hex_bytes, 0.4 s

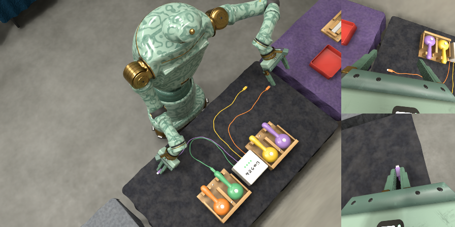R -139 1502 261, -45 77 -45, -70 0 71, 12. L 468 1320 695, 53 71 -47, -66 0 -75, 110. Base. Camera 1518, -5 93 35, 100 6 0

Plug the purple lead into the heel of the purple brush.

8487EE6CE87080877EFFF800800800800800800000800800800
